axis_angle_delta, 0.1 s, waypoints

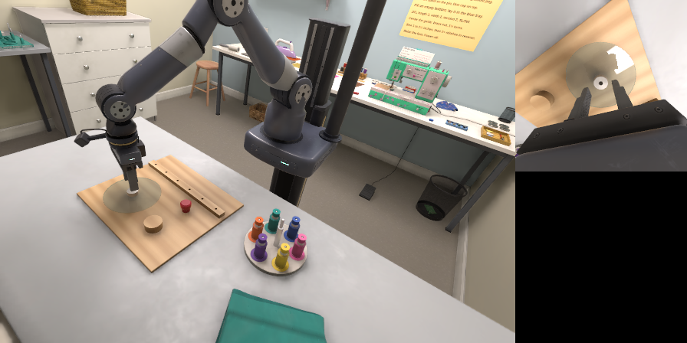R 566 -190 56, -1 0 -100, -34 -94 0, 41. Base. Camera 889 354 546, -72 -37 -58, -54 83 14

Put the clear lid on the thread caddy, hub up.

position: 0.0 -0.1 -0.7; rotation: -0.77 -0.62 0.16 0.2
base: 0.0 0.0 0.0
